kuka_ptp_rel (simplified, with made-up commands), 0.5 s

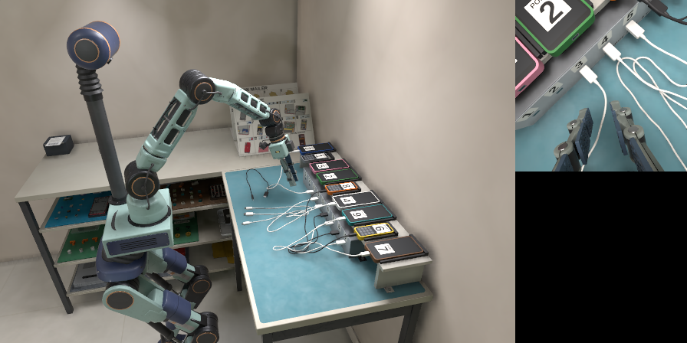R joints -8 34 15 95 -35 45 75, 604 120 99, 29 -18 -94, -53 -85 0, 28. Torso joints 292. Base. Camera 191 -1113 871, 18 85 -49, 97 -23 -4

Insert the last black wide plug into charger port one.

PTP_REL {A1 -11.59, A2 4.55, A3 -8.13, A4 -7.81, A5 7.40, A6 14.58, A7 34.02}
